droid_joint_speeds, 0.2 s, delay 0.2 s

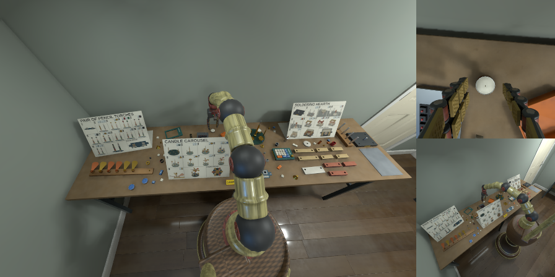R joints 13 52 22 50 0 56 -2, 786 -171 66, 0 0 -100, -19 -98 0, 56. Torso joints 273. Base. Camera 51 162 937, 57 -22 -79, -36 -93 0

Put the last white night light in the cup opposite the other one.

[0.00, 0.03, 0.01, -0.01, 0.00, -0.03, 0.00, 0.57, 0.000, 0.000, 0.000, 0.00]
